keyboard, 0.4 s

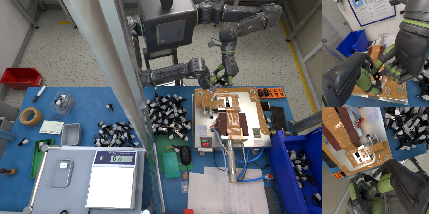R 259 767 488, 83 38 41, -34 92 -18, 7, tips 15 31 125, 15 62 125, 6 44 69, -10 41 62, -22 40 57. L 268 776 483, -24 95 -22, -43 10 90, 34, tips 15 -13 112, 15 -79 110, 6 -44 64, -10 -42 58, -22 -41 52. Base. Camera 1014, -3 91 41, 100 3 0

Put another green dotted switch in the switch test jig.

R> a34 r13 s16 k2 q1 x1 thumb 0 1 0 middle 0 0 2 ring 0 0 2 little 1 0 1 L> s1 x15
